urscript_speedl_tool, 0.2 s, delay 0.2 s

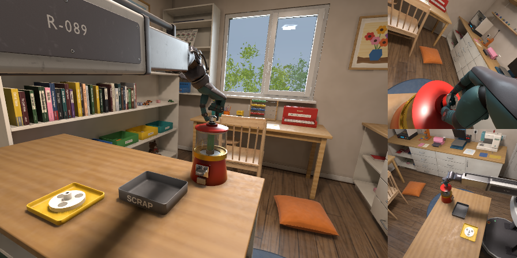R 73 134 741, 1 100 -1, 90 0 44, 8, tips 17 29 121, 15 70 123, 7 33 79, -8 29 72, -16 30 62. Base. Camera 380, 1 24 97, 100 -4 0

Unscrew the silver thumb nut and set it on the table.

speedl(in_tool([-0.003, -0.002, 0.004, 0.02, 0.02, -1.98]), a=5)
rq_move(255)
set_thumb([0.000, 0.000, 0.000])
set_index([0.000, 0.000, 0.000])
set_middle([0.000, -0.003, -0.012])
set_ring([0.001, -0.003, -0.010])
set_little([0.000, 0.000, 0.000])
set_base([0.000, 0.000, 0.00])
